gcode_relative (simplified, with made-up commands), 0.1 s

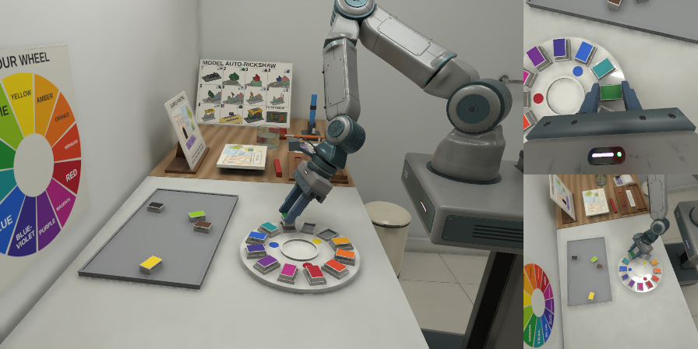R 469 136 51, 50 18 -85, 35 -94 1, 36. Base. Camera 421 924 463, 13 -92 -37, -99 -16 4

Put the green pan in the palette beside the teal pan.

G91 G1 X-0.2 Y-0.2 Z-3.3 A0.0 B0.0 C0.0 S31.5
